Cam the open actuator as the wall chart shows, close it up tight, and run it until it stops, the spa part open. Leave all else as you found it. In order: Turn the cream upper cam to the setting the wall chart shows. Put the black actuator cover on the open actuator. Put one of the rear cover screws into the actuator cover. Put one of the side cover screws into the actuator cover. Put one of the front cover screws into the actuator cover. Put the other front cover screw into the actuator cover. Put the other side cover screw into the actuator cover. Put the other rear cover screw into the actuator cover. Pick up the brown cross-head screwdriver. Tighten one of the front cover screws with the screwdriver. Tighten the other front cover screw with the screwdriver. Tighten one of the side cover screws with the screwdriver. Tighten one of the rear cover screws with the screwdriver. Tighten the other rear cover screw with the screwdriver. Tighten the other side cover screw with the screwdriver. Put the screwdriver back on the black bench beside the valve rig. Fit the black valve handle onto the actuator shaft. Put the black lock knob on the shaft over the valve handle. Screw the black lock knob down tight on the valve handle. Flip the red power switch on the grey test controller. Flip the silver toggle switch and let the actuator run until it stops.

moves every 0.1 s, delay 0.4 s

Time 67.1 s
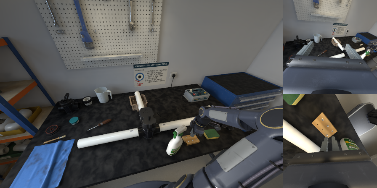C537 R587661342493600502461500408012e588550283 L392558287528518594596490474110e444545195

hold
R500499499
hold
hold
hold
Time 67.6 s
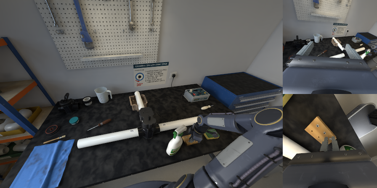C537 R587673339493600502461499408012e592555287 L392558287528519594596490474110e444545194

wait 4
R499500500
hold
hold
hold
R499502500500500500505
R499505499
R499508499501501499500
R499508499
R499507500
R500505500
hold
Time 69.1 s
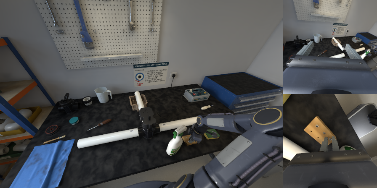C537 R587674339493600502461499408017e593556288 L392558287528519594596490474110e444545194

hold
hold
R499500499500500500493
hold
R500499500500500500493
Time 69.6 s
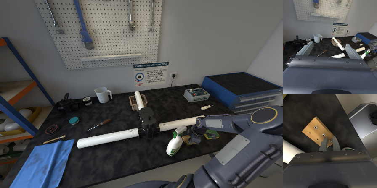C537 R587677339494600503460500408017e593557289 L392558287528519594596490474110e444545194

R500499500
hold
R500500499500500500496
hold
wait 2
R499499500500500500497
